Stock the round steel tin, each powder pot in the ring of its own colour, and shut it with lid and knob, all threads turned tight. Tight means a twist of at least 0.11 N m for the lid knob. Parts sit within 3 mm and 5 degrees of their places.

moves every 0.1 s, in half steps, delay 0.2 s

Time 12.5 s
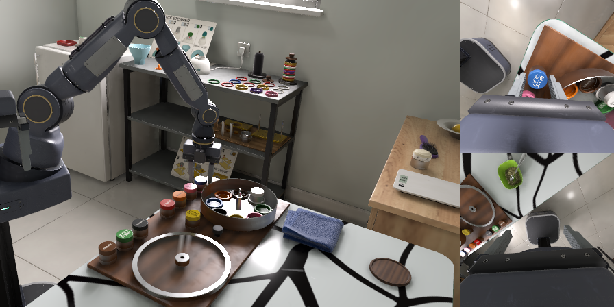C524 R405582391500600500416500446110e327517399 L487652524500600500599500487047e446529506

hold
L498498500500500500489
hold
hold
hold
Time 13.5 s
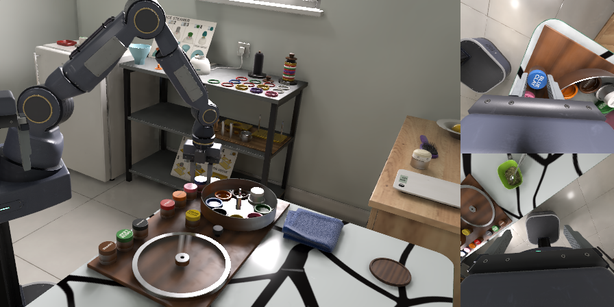C524 R405582391500600500416500446110e327517399 L487652524500600500599500487039e446529506

L511418471
L524428446
L539458420
L544496410
L540534418
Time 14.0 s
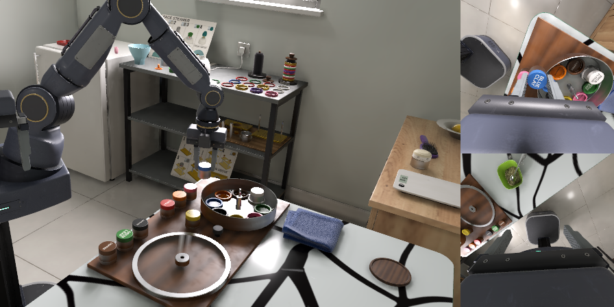C524 R405582391500600500416500446110e327517399 L491636516500600500599500487039e438521503

L527552443
L514554469498500498500
L503534492
L498516500
hold
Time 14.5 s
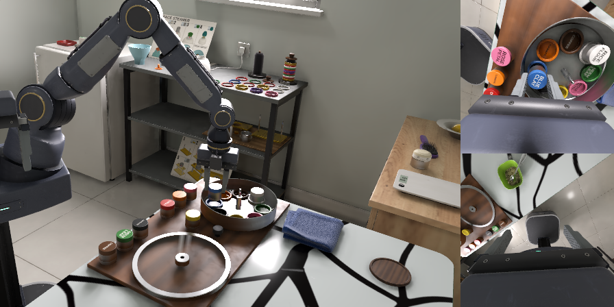C524 R405582391500600500416500446110e327517399 L499646501500600500599500487039e446527496

hold
hold
L498498500
L498502502
L498506502
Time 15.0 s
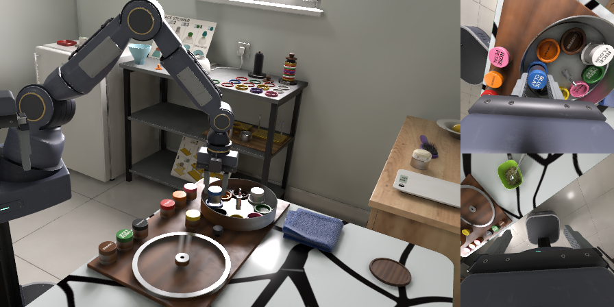C524 R405582391500600500416500446110e327517399 L499647501500600500599500487039e447529496

L498508502
L498508500
L498508500
L498510500
L498510500
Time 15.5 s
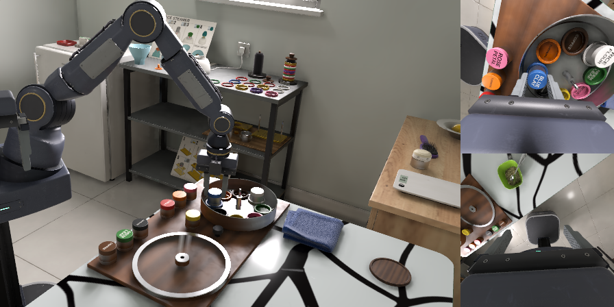C524 R405582391500600500416500446110e327517399 L499649501500600500599500487039e449530496

hold
hold
hold
L496498502500500500510
L496498502500500500508
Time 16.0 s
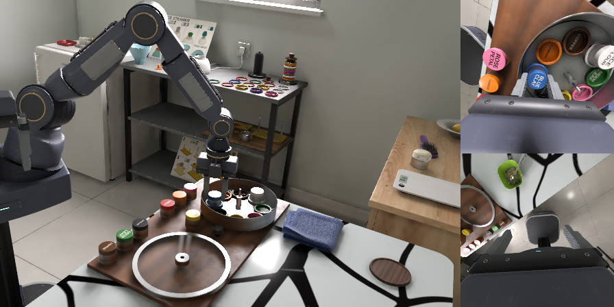C524 R405582391500600500416500446110e327517399 L499651501500600500599500487039e450531496

hold
hold
hold
hold
L498482500
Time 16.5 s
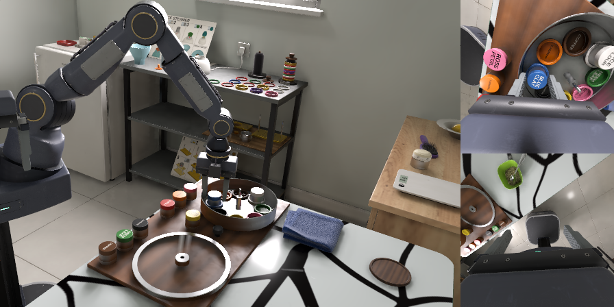C524 R405582391500600500416500446110e327517399 L499651501500600500599500487047e450531496

L498454502
L479432512
L451422527
L425448542
L412494548
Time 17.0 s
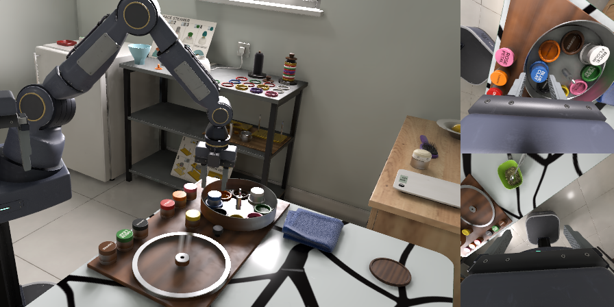C524 R405582391500600500416500446110e327517399 L496641502500600500599500487047e445526497

L427536540
L457550523
L483540508
L494520501
hold
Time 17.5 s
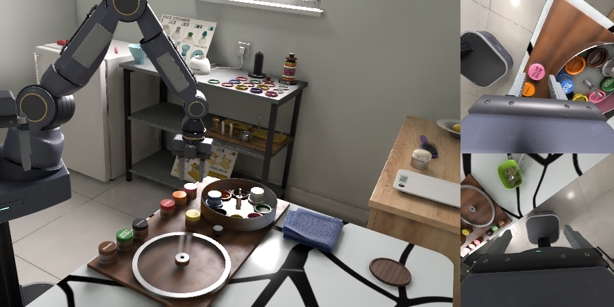C524 R405582391500600500416500446110e327517399 L480644511500600500599500487047e437520503

hold
hold
L500512502
L500528502
L498530502
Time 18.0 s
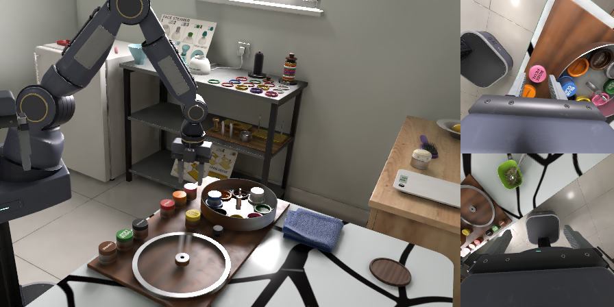C524 R405582391500600500416500446110e327517399 L480646511500600500599500487047e438521503

L498522500
L498510500
hold
hold
L498498500500500500489
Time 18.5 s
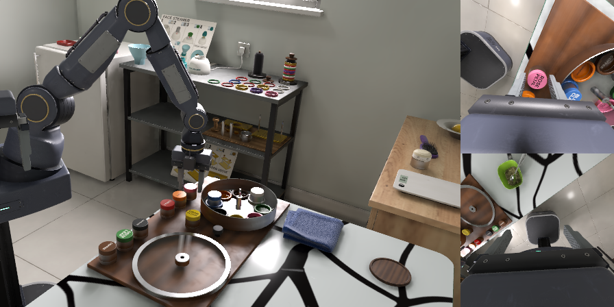C524 R405582391500600500416500446110e327517399 L480652512500600500599500487047e443525503

hold
hold
hold
hold
hold
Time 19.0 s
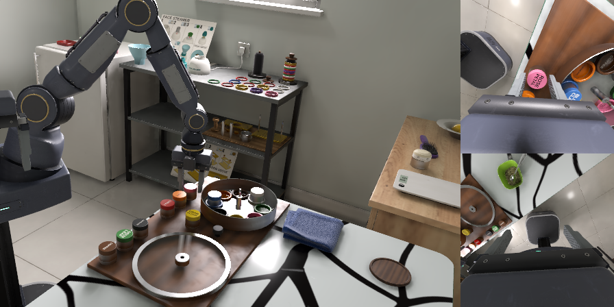C524 R405582391500600500416500446110e327517399 L480652512500600500599500487043e443525503

L498492502
L498468502500500500495e481482492
L500440500
L515412490
L537402478
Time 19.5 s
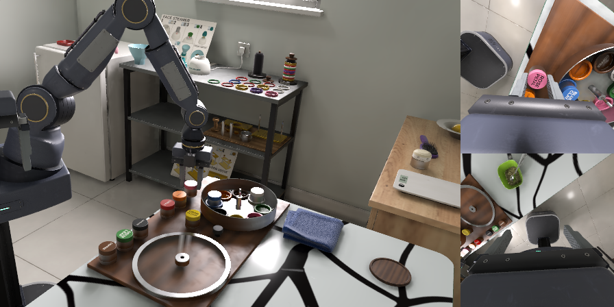C524 R405582391500600500416500446110e327517399 L480648512500600500599500487039e441523502

L569428462
L597462447
L612486438
L612496436
L612502436
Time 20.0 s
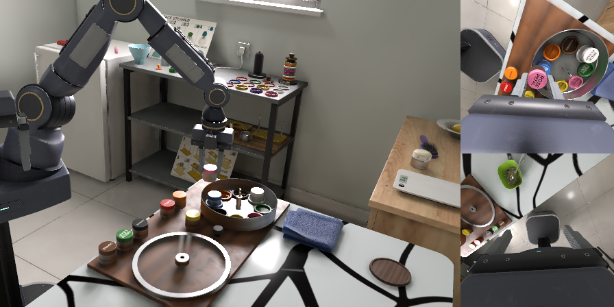C524 R405582391500600500416500446110e327517399 L497631502499600500599501487039e437519499

L610510438
L594536448
L571562464
L538568480
L513558491
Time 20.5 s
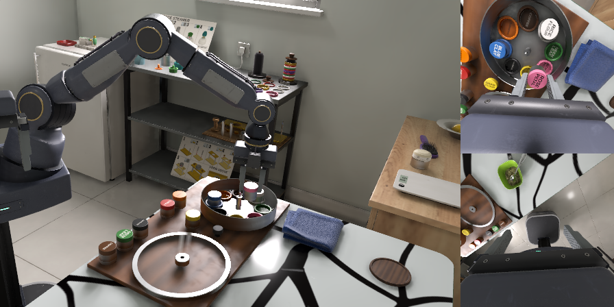C524 R405582391500600500416500446110e327517399 L525636487499600500599501487039e455537489

L500530502
L498510502
hold
hold
hold
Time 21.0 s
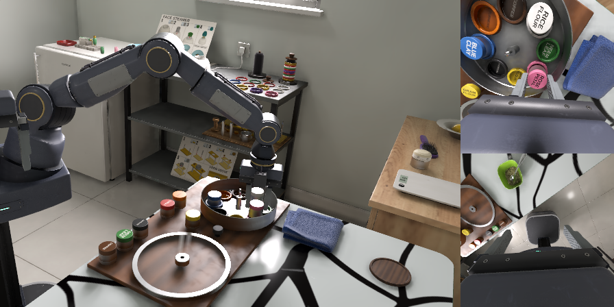C524 R405582391500600500416500446110e327517399 L528647485500600500599500487039e461547487

L498500502
L498502502
L496506500
L496508500
L498510500
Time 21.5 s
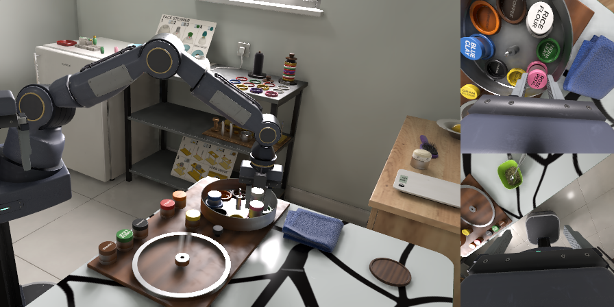C524 R405582391500600500416500446110e327517399 L528647485500600500599500487039e461548487

L498510500
L498510500
L496506502
L498502502
hold
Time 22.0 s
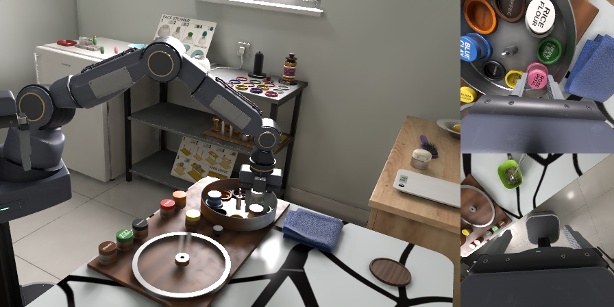C524 R405582391500600500416500446110e327517399 L528651485500600500599500487039e462549487

hold
L498498500500500498510
L498498500500500498508
hold
hold
